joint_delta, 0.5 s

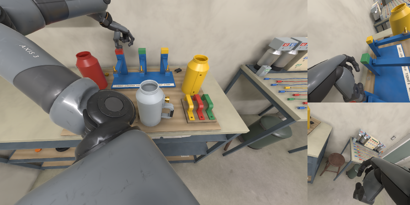R joints 47 68 -4 101 80 -96 6, 587 -345 281, 0 0 -100, 91 42 0, 7, tips 17 30 107, 25 63 109, 6 44 75, -13 40 66. L joints 65 140 -76 96 134 -54 -28, 346 677 218, 3 2 -100, -100 -9 -3, 20, tips 17 -22 107, 26 -71 109, 6 -44 75, -13 -40 66. Torso joints 547. Base. Head 53 50. Camera 96 62 478, 38 52 -76, 80 -60 0

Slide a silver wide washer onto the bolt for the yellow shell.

R500500500500500500500499t501499500i500501500m500500500r500500500 L511408405308526503436500t500500501i500500500m500500500r500500500 B500500500
